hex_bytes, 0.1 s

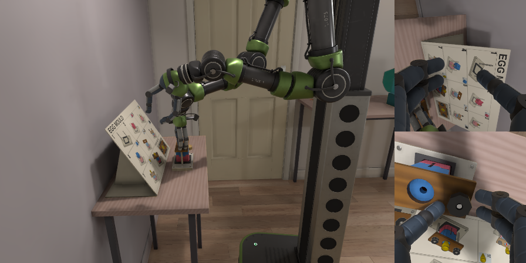R -89 447 1057, 1 100 -1, 32 -1 -95, 37, tips 0 -28 145, 12 26 146, -12 27 147. L -138 238 821, -55 83 5, -82 -55 16, 39, tips 0 29 146, 12 -27 147, -12 -27 147. Camera 1362, -1 35 94, 100 4 0

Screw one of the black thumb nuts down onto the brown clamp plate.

8038017F97F5810557B88800800800800800800800800800800800800800800800B09800800800800800800800800800
